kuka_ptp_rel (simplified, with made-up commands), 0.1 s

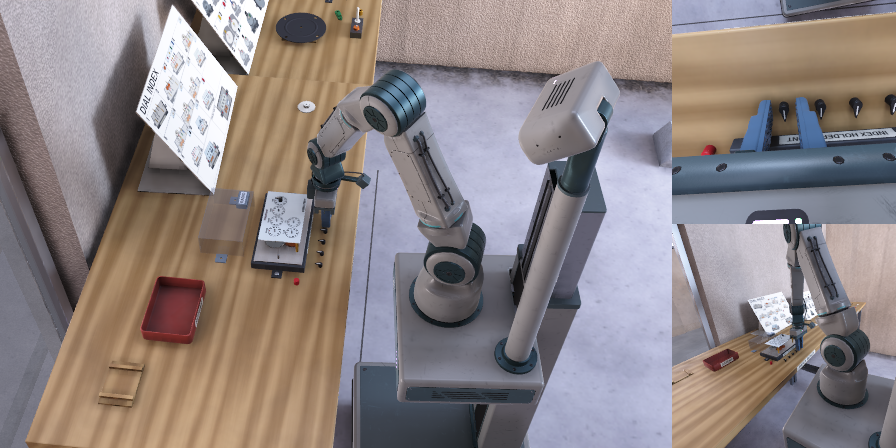R joints 16 20 -27 133 18 31 -52, 332 -229 14, -1 0 -100, 8 100 0, 23. Torso joints 486. Base. Camera 309 1080 1489, 0 -66 -75, -100 -2 2

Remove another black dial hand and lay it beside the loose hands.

GRIP(25.4)
